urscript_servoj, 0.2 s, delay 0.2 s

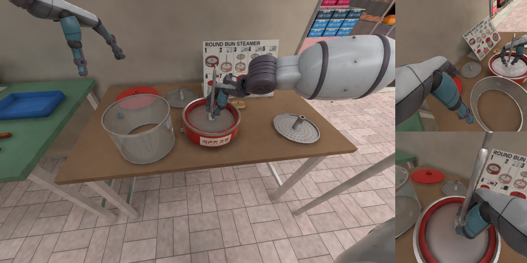R joints -30 106 56 127 57 -46 83, 683 -271 101, 5 35 -93, 99 -16 -1, 23, tips 20 36 153, 34 80 155, 9 79 154. L joints 113 33 -46 92 82 -89 11, 802 72 315, -13 -12 -98, -71 70 1, 119, tips 21 14 152, 30 -130 154, 6 -130 154. Torso joints 282. Base. Camera 251 -30 491, 64 -25 -73, -37 -93 0
servoj([-0.5173, 1.8562, 0.9773, 2.2095, 1.0029, -0.8070, 1.4510]) # right
rq_move(206) # right
set_thumb([0.020, 0.036, 0.153]) # right
set_index([0.034, 0.080, 0.155]) # right
set_middle([0.009, 0.079, 0.154]) # right
servoj([1.9636, 0.5782, -0.8019, 1.6122, 1.4318, -1.5509, 0.1902]) # left
rq_move(0) # left
set_thumb([0.021, 0.014, 0.152]) # left
set_index([0.030, -0.130, 0.154]) # left
set_middle([0.006, -0.130, 0.154]) # left
set_torso([0.282])
set_base([0.000, 0.000, 0.0000])

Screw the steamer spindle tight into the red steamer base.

servoj([-0.5696, 2.0302, 1.0292, 2.3091, 0.8098, -1.3547, 2.2800]) # right
rq_move(238) # right
set_thumb([0.025, 0.052, 0.149]) # right
set_index([0.032, 0.072, 0.153]) # right
set_middle([0.009, 0.073, 0.152]) # right
servoj([1.9680, 0.5776, -0.8005, 1.6105, 1.4331, -1.5533, 0.1901]) # left
set_torso([0.279])
set_base([0.000, 0.000, 0.0002])
